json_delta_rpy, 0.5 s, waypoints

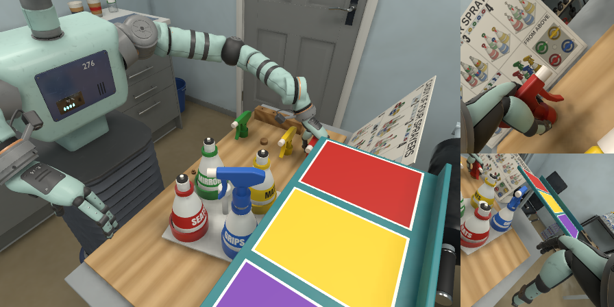R 455 -231 254, 0 0 -100, 96 27 0, 81, tips 13 -10 103, 20 89 104, 5 89 105. L 625 363 50, 0 0 -100, -100 -1 0, 29, tips 13 -18 104, 20 -60 105, 5 -59 105. Base. Camera 792 -306 607, -44 61 -66, 82 57 -2

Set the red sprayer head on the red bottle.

{"right": {"position": {"x": -0.2, "y": 0.1, "z": 0.2}, "thumb": {"thumb_x": 0.0, "thumb_y": -0.3, "thumb_z": -0.1}, "index": {"index_x": 0.0, "index_y": 0.2, "index_z": -0.1}, "middle": {"middle_x": 0.0, "middle_y": 0.2, "middle_z": 0.0}}, "left": {"position": {"x": -13.6, "y": -38.1, "z": 95.2}, "rotation": {"roll": 0.0, "pitch": -0.2, "yaw": -4.9}, "grip": 0.17, "thumb": {"thumb_x": 1.1, "thumb_y": -13.6, "thumb_z": -2.9}, "index": {"index_x": -1.0, "index_y": 7.7, "index_z": -1.5}, "middle": {"middle_x": 0.0, "middle_y": 5.5, "middle_z": -1.7}}, "base": {"forward": 0.0, "left": 0.1, "turn_left": 0.0}}
